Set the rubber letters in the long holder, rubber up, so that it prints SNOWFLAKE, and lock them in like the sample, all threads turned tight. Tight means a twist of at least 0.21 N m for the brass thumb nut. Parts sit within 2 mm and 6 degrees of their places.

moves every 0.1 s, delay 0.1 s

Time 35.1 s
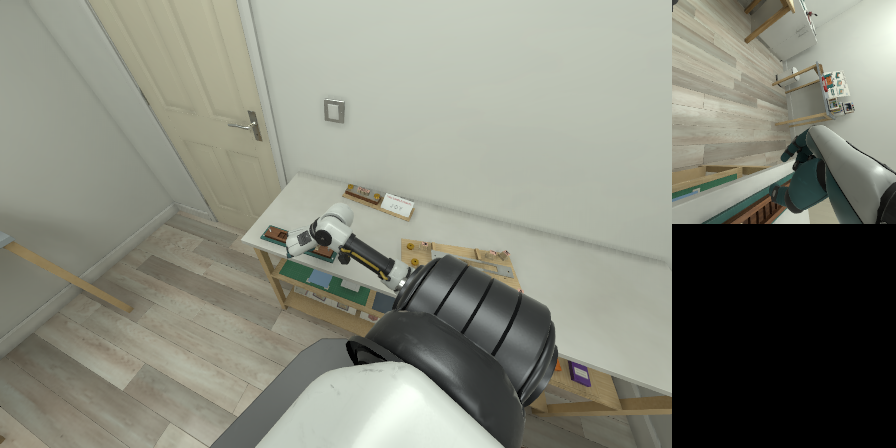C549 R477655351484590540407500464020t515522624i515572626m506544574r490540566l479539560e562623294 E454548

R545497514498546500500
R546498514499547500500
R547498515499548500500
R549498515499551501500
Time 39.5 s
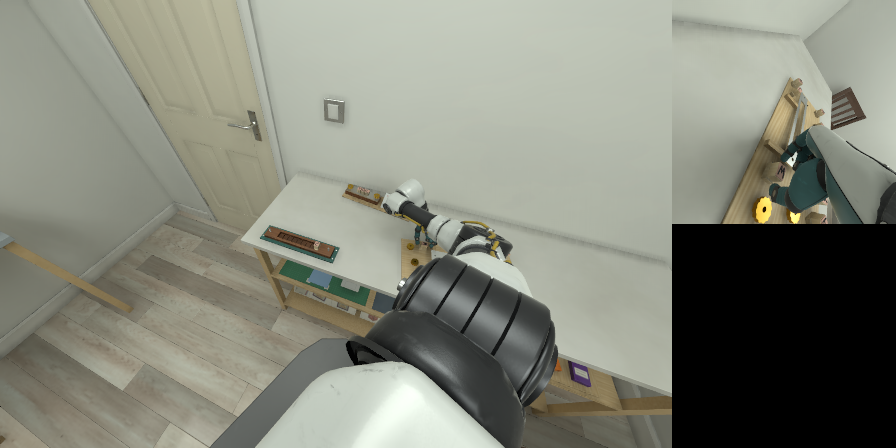C549 R587670372493597475596500472020t515522624i515572626m506544574r490540566l479539560e578599313 E454548

Rt501506500i500495500
hold
Rt500505500i500494500
Rt500505500i500494500
Rt500504500i500494500
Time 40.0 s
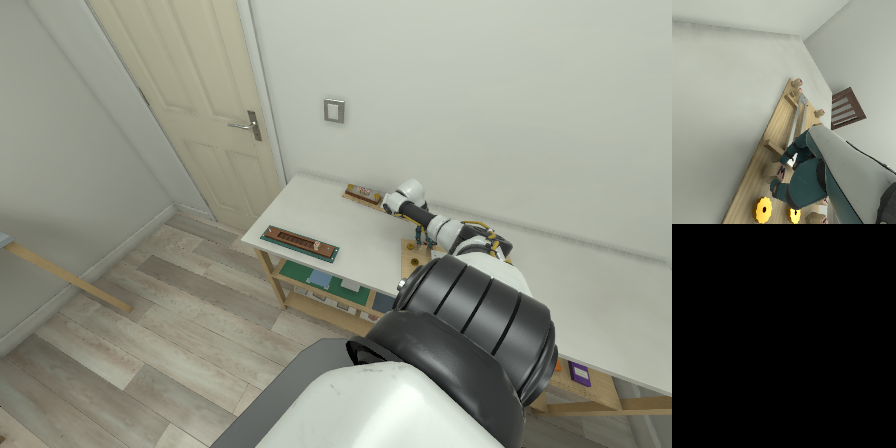C549 R587670372493597475596500473012t515528624i515567626m506544574r490540566l479539560e578599313 E454548

Rt500504500i500494500
Rt500502499i500496499
Rt500507498i501492497m500500498r500501499l500500498
Rt501512496i502489496m500500497r500500497
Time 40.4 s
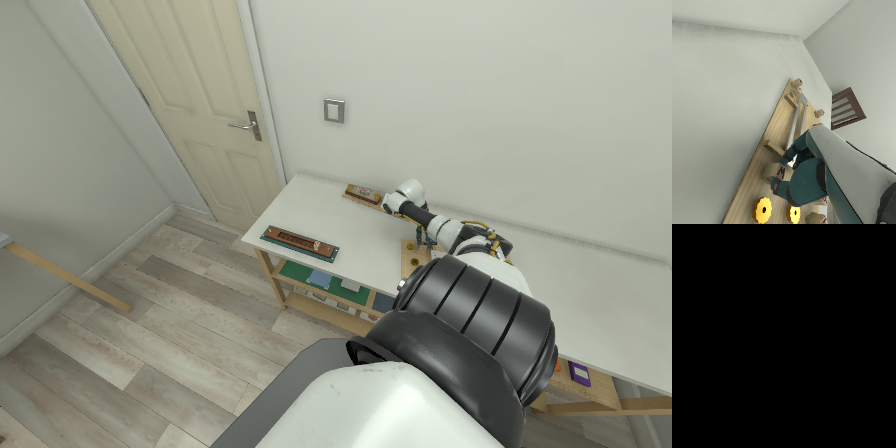C549 R587670372493597476596500473009t515529625i515563626m506544574r490540566l479539560e578599313 E454548

Rm500500497l501500497
R499490499t501513497i502489497m500500497r500500497
R500477499t501512497m500500497r500500497l501501497
R492466503500492500500m500500497r500500497
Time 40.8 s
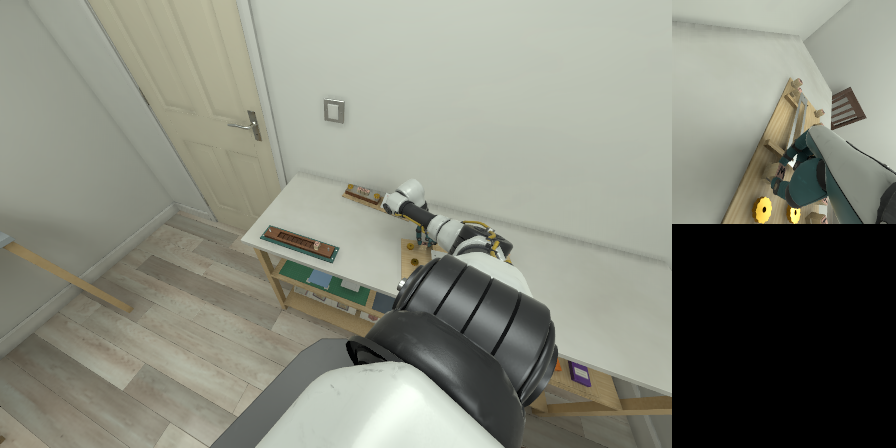C549 R587670372493597475596500472008t515530624i516562625m506544571r490540563l479539557e578599313 E454548

R476464508500476500500m500500497r500500497l500500498
R460471513500460500500m500500497r500501497l500500498
R450481516500449500500
R446490516500445500500m500500497r500501498l500501498
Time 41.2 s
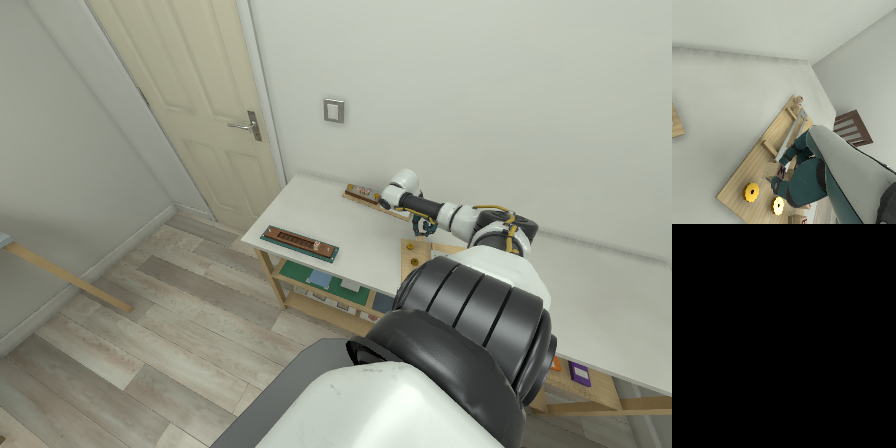C549 R580658375500597475600500500008t515531624i516563626m506544567r490540559l479540554e585588314 E454548

R445494515500443500500
R445495514500442500500m500500497r499501499
R446496512500442500500
R447497510500443500500m500501499r500501499l500501499
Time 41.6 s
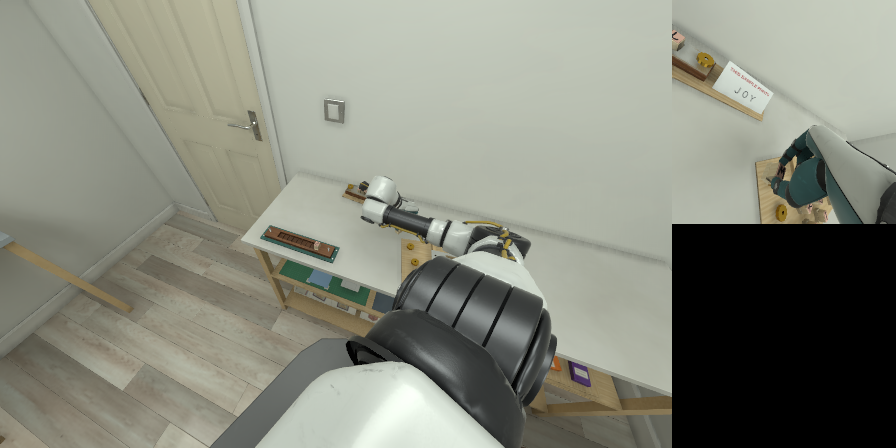C549 R558655382519597483566500575008t515531624i516563626m507544563r490541557l479541552e584598308 E454548

R447497508501442500500
R448498505501443500500
R449498503500443501500
R450499502500443501500
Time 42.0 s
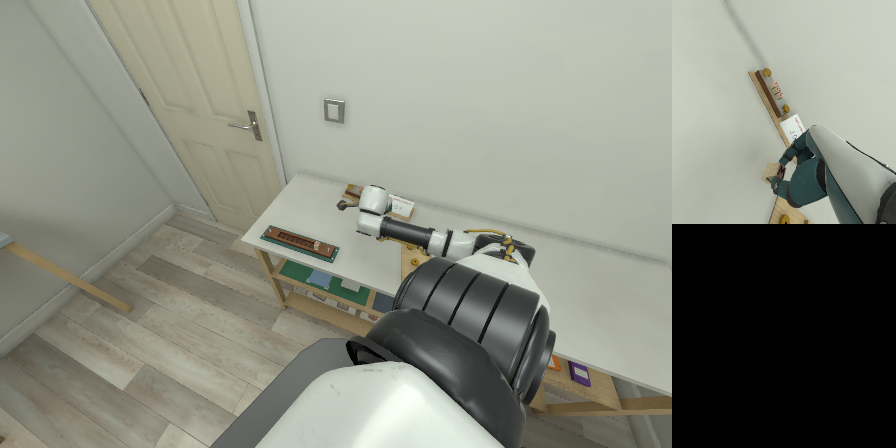C549 R540654386527596499506500600008t515531624i516563626m507545563r490542556l478542551e586597307 E454548

R453499501500445501500
R457499500500449501500
R462499499500454501500
R466499499501459501500
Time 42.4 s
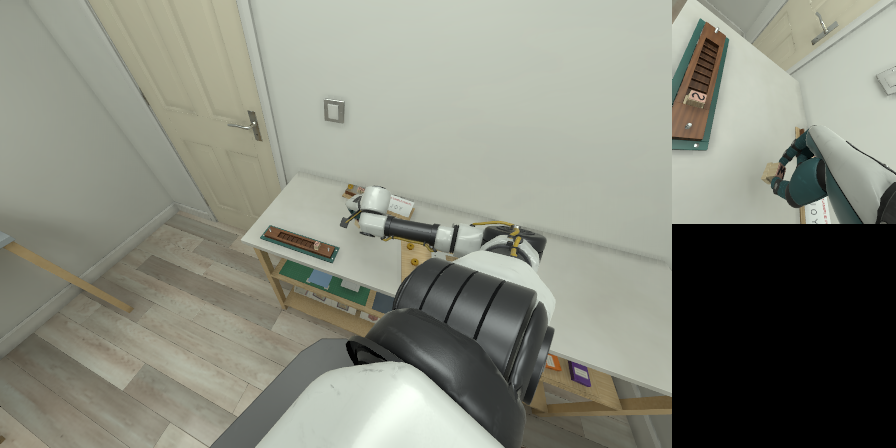C549 R522654386521596516437501578008t515531624i516563626m507545563r490542556l478542551e588592309 E454548

R469500498500463501500
R471500498500465501500
R472500497500466501500
R472500496500465500500
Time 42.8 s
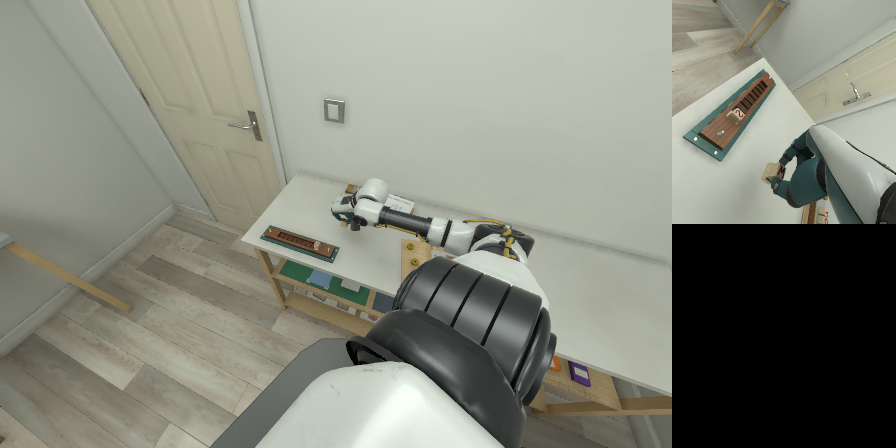C549 R510654386510596524407501536008t515531624i516563626m507545563r490542556l478542551e584595311 E454548

R469500494500462500500
R467500493500458500500
R464501492500454500500
R460502490500450500500
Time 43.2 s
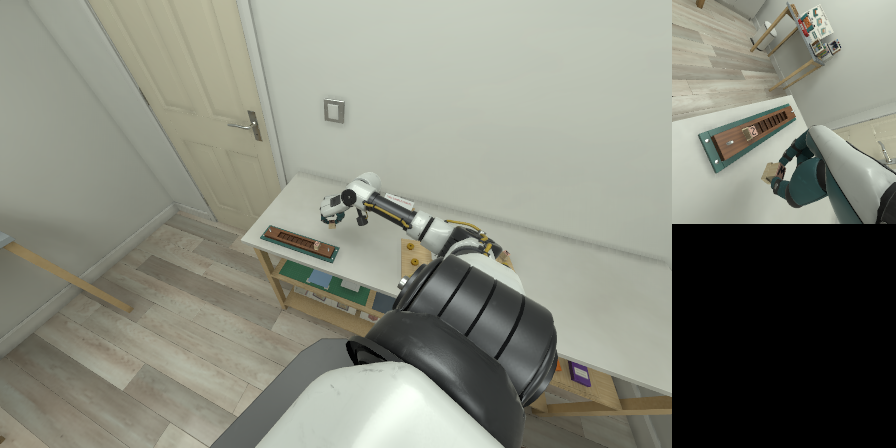C549 R498655384497596526401501488008t515531624i516563626m507545563r490542556l478542551e572603314 E454548

R457503487500446500500
R458503486500446500500
R462504486500452499500
R472506489500463499500
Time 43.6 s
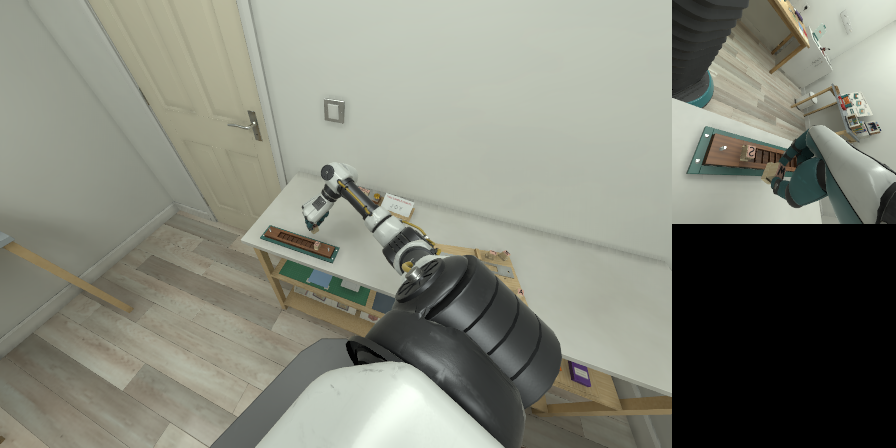C549 R480657379479596517438500421008t515531624i516563626m507545563r490542556l478542551e534610322 E454548

R483507492500477499500
R493506495500487499500
R498503497
hold
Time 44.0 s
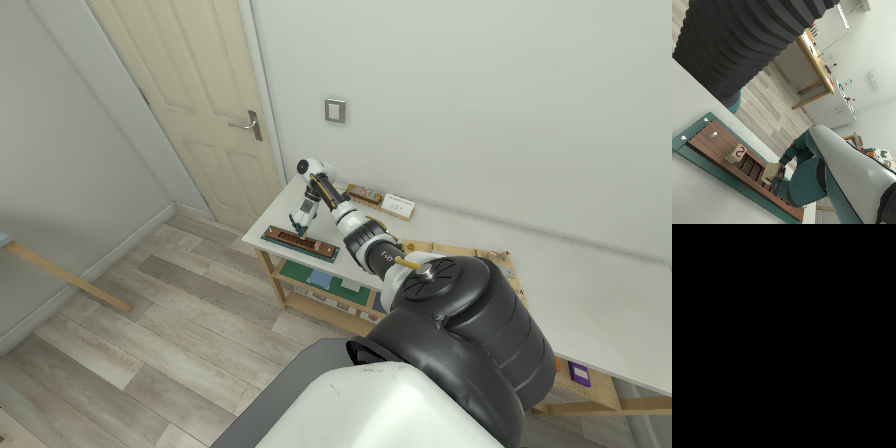C549 R474659376475596510463500407008t515531624i516563626m507545563r490542556l478542551e523608323 E454548

hold
R500498498
hold
hold
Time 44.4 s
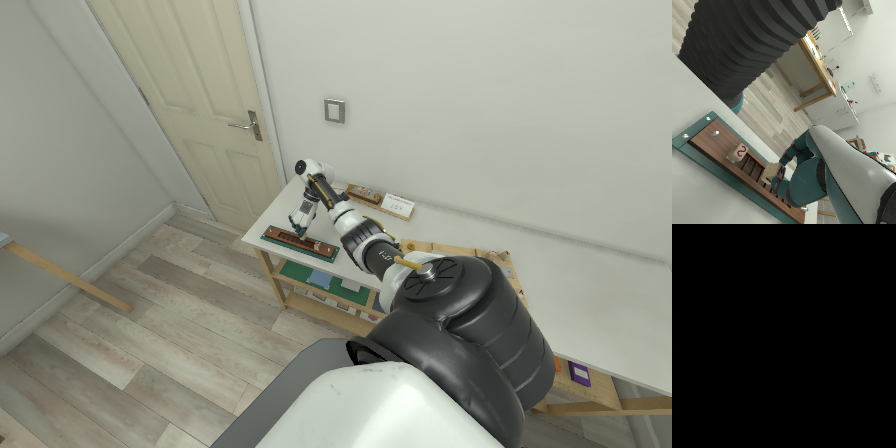C549 R474660376475596509464500407008t515531624i516563626m507545563r490542556l478542551e521607323 E454548

hold
hold
R499506498499500499500
R498513497
R497515497499500499500
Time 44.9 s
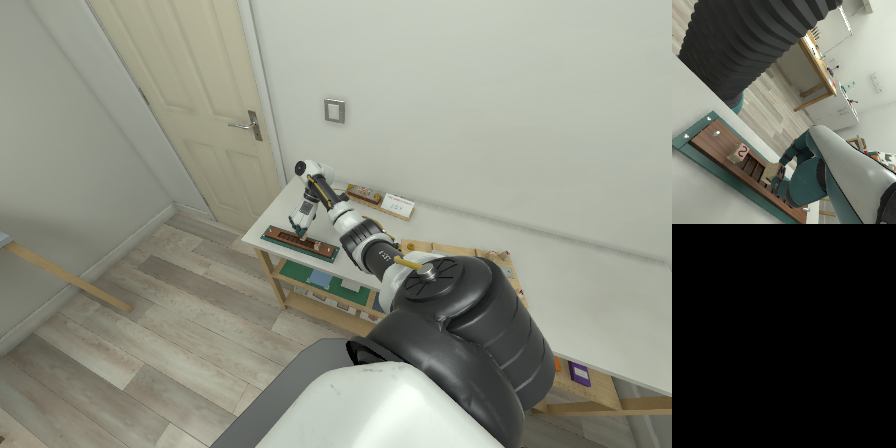C549 R473662376476597509464499407008t515531624i516563626m507545563r490542556l478542551e521607323 E454548

R499511498
R500505499
hold
hold
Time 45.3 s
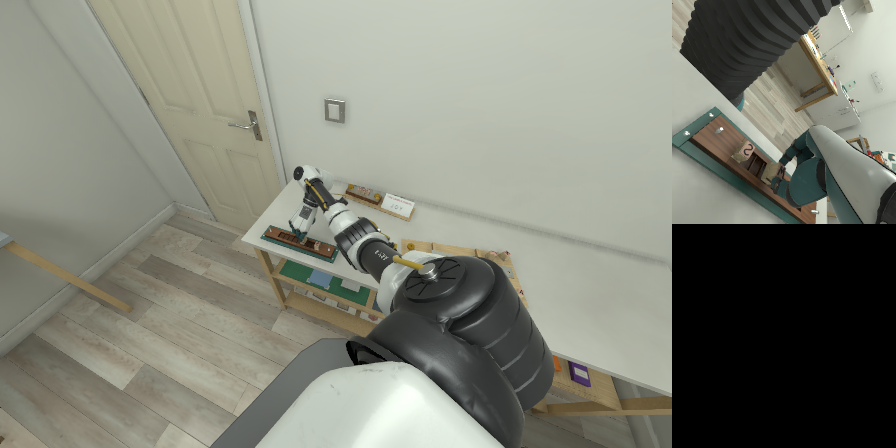C549 R473666376477597508464499407008t515531624i516563626m507545563r490542556l478542551e518606323 E454548

hold
Rt502511497r499501499
hold
hold
hold
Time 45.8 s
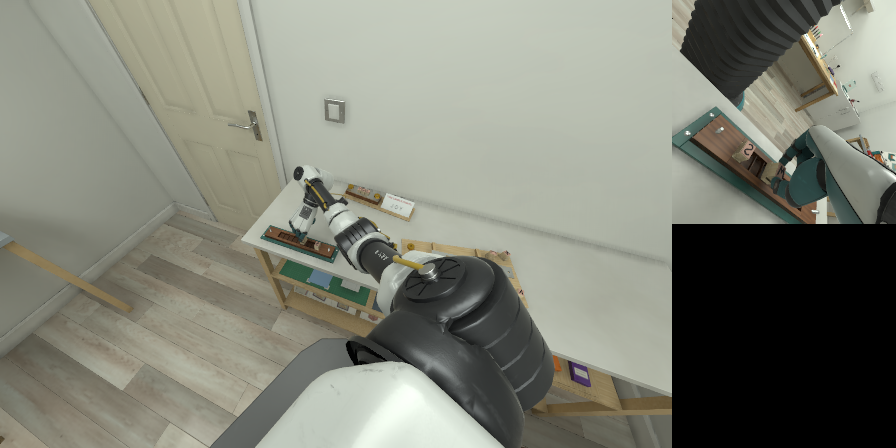C549 R473666376477597508464499407008t516530624i516563626m507545563r490543556l478542551e518606323 E454548

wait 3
R500498498
R499499498
R499500498
R499502498
R500503499
R500503499
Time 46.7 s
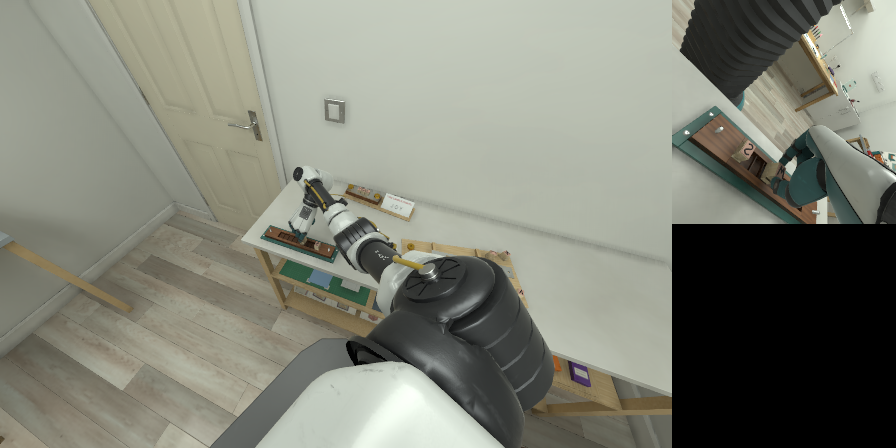C549 R473667376477597508464499407008t516530624i516563626m507545563r490543556l478542551e517606323 E454548

R501503498
R501503498501500500500
R501503498
R500503498
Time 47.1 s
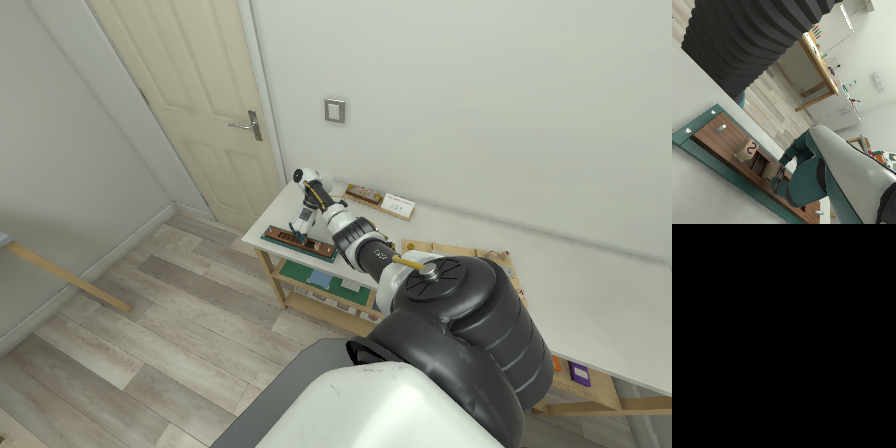C549 R473669376477597509464500407008t516530624i516562626m507545563r490543556l478542551e517606323 E454548

hold
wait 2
Rt501506498i501493498
R500498499t500501500i500499500
Rt500498500i500502500
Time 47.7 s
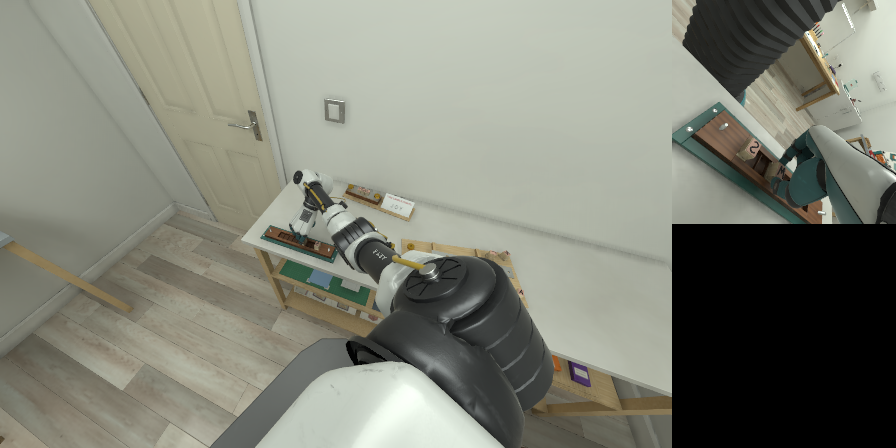C549 R473670376477597509464500407009t516530624i516563626m507545563r490543556l478542551e516606323 E454548

R500495499t500496500i500504500
R500486498t500492500i500508500m500500502r500499502l500499501
R500476498t500494500m500498504r500499504l500499504
R501470498m500500506r500498507l500499503
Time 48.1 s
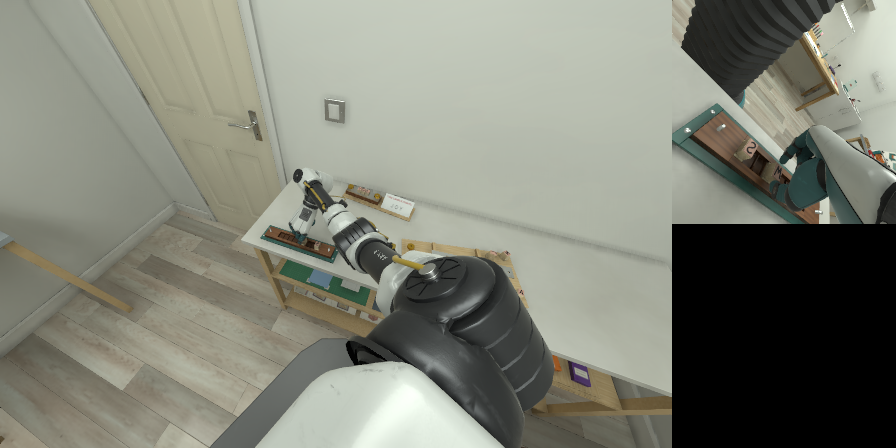C549 R473667376477597509464500407018t516524624i516569626m507545564r490542557l478541551e517606323 E454548

R500469498m500500506l501499505
R500474498t499500500m500500506r500500502
R500482498m500499505r500500502l500500503
R500490499r500500502l500500502
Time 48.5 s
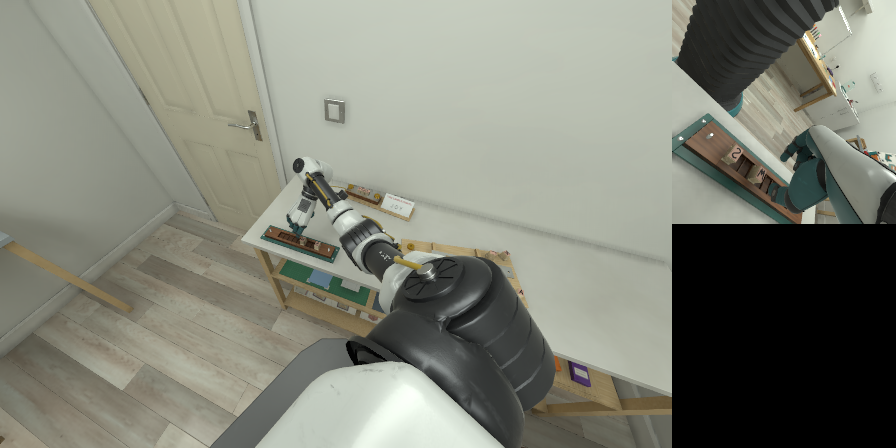C549 R473657376477597509464500407021t515522624i516572626m507544572r490541562l478540557e521607323 E454548

hold
Rr500500502
Rl501500501
hold
Rl500499501 B502499496
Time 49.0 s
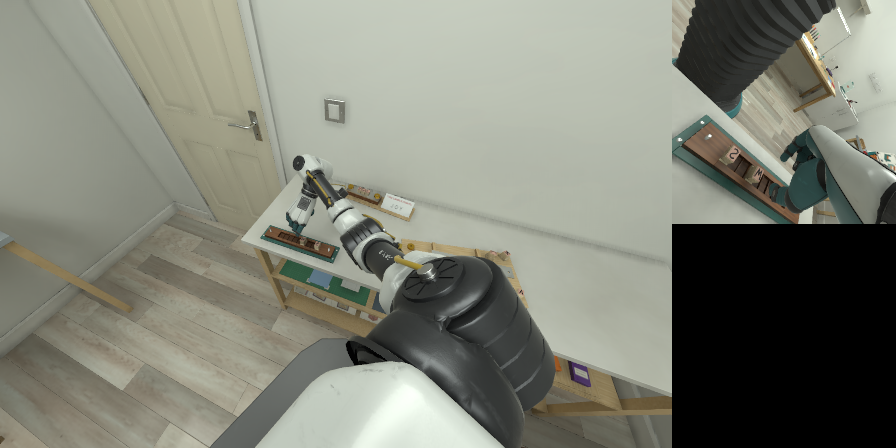C549 R473656376477597509464500407020t515522624i516572626m507543574r490541566l479540559e521607324 E454548

B509495484
B518490468
Ri499499499 B526485452
Rl501500500 B532481440
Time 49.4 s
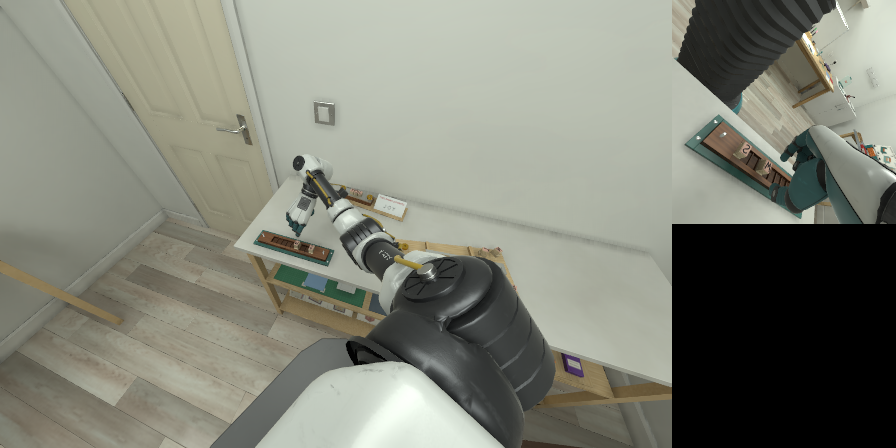C549 R473655377477597509464500407020t515522624i516572626m507543574r490541566l478539560e520607325 E454548

B536479433
B537478430
B536478431
B532481439
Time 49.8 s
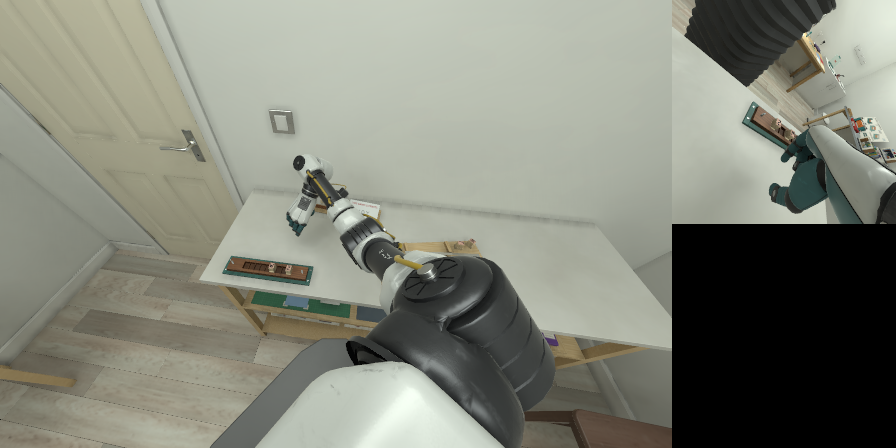C549 R473656376477597509464500407020t515522624i515571625m507544574r490541566l479539560e520607322 E454548

B525486452
B517490466
B508495485
hold
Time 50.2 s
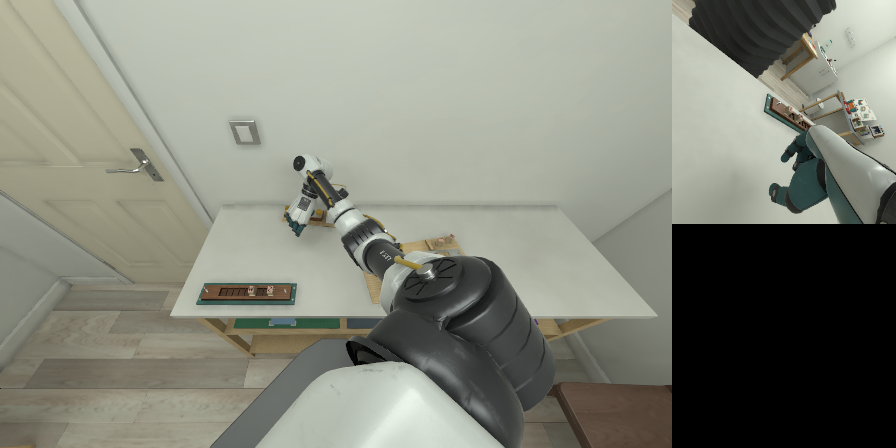C549 R473656375477597509464500407020t515522624i515571625m507544574r490541566l479539560e522607322 E454548

hold
R500498498
hold
hold
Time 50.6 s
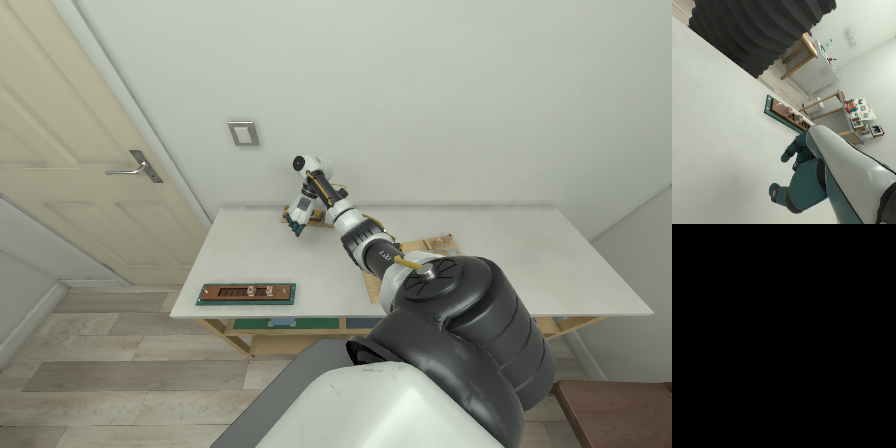C549 R473656376477597509464500407020t515522624i515571625m507544574r490541566l479539560e522607324 E454548

R513500494500504501500t500497500i500503500
R526500487501509502500
R537500482503518504500
R535498481504524506500
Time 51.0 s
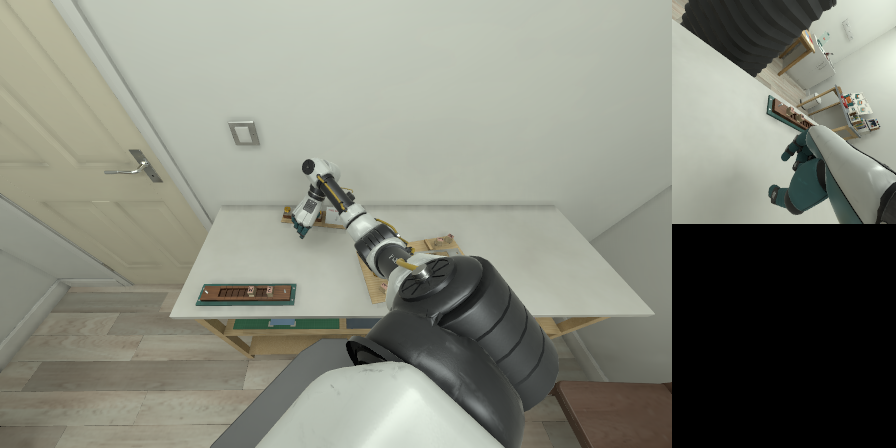C549 R479656373476596512457500410023t515520624i515573625m507544574r490541566l479539560e531610321 E454548

R532498481504528506500
R526498482504530506500
R522498484505531506500
R520498485505532505500
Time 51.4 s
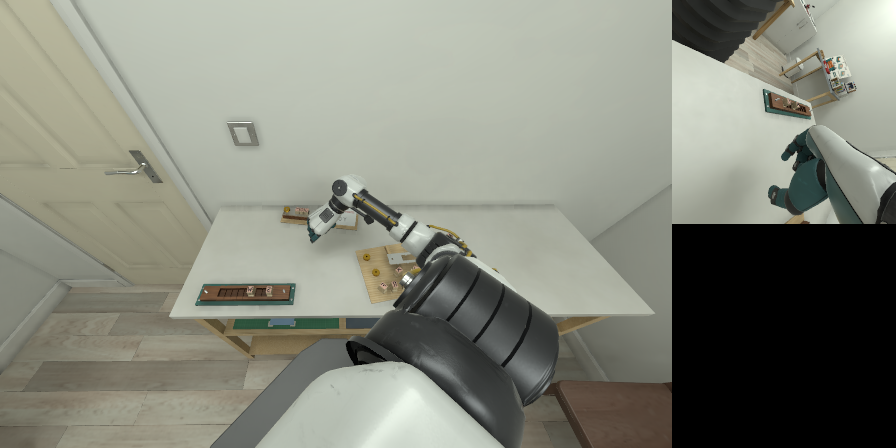C549 R491656367478593529423501436024t515519624i515574625m507544574r490541566l479539560e572604313 E454548

R519497486505532504500
R515497487504528503500
R512497488504524502500
R509498490503522502500
